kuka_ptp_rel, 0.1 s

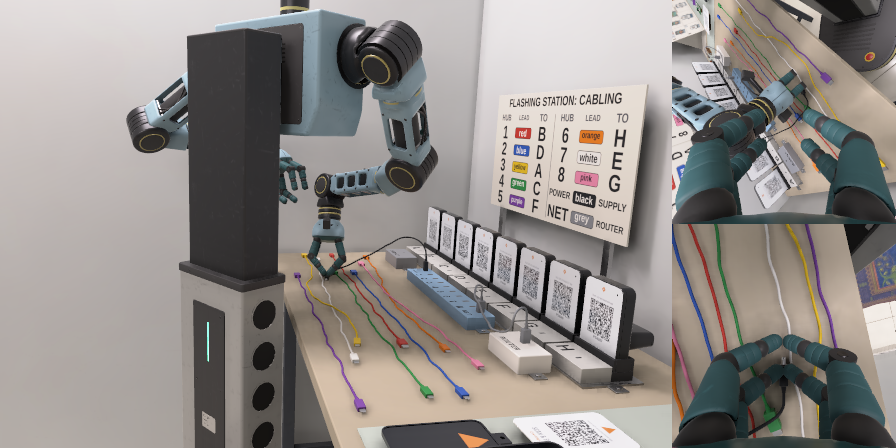R joints 38 -6 -92 71 53 -93 -48, 233 62 28, -27 -22 -94, -64 77 0, 0, tips 19 -9 128, 19 7 127, -19 7 128, -19 -8 127. L joints -44 42 23 136 89 -82 -76, 250 207 215, -1 -71 -71, 0 71 -71, 38, tips 19 27 131, 19 -27 131, -19 -27 131, -19 28 131. Torso joints 841. Base. Camera -780 -900 407, 72 67 -18, 68 -73 3

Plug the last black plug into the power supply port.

R: PTP_REL {A1 -0.03, A2 -0.13, A3 -0.01, A4 -0.28, A5 -0.02, A6 0.10, A7 -0.12}
R: GRIP(16.2)
R: SET_thumb({thumb_x 0.0, thumb_y -1.7, thumb_z 0.7})
R: SET_index({index_x 0.0, index_y 2.8, index_z 0.6})
R: SET_middle({middle_x 0.0, middle_y 3.1, middle_z 0.6})
R: SET_ring({ring_x 0.0, ring_y -1.8, ring_z 0.9})
L: PTP_REL {A1 0.06, A2 0.03, A3 -0.03, A4 -0.05, A5 0.02, A6 -0.01, A7 0.01}
L: GRIP(38.9)
